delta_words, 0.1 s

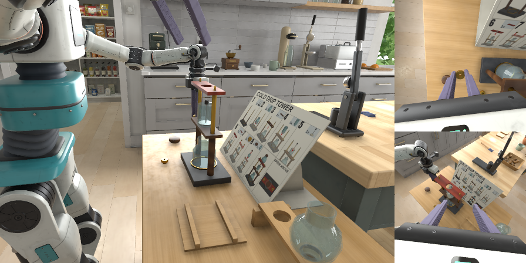R -15 -4 640, 41 79 46, 75 0 -67, 80. L 4 302 1013, 1 100 0, 42 0 -91, 26. Base. Camera 448, 1 35 94, 100 -3 0

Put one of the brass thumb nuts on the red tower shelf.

R right 0 L left 19 up 47 near 5 ccw 3 tipleft 1 close 9 B500500500
